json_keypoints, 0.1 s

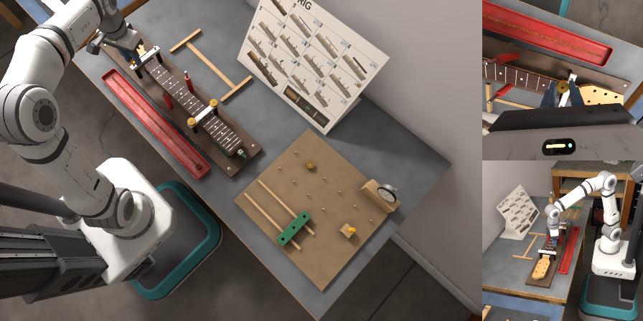R 404 298 127, 0 -1 -100, -38 92 -1, 25. Camera 251 -363 891, 20 23 -95, 72 -70 -2
{"arm": {"points": [403.3, 298.8, 246.9, 412.4, 277.5, 127.0, 395.4, 318.7, 126.7]}}

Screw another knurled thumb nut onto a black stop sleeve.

{"arm": {"points": [401.9, 320.9, 231.6, 406.7, 312.2, 111.6, 396.9, 329.8, 111.7]}}
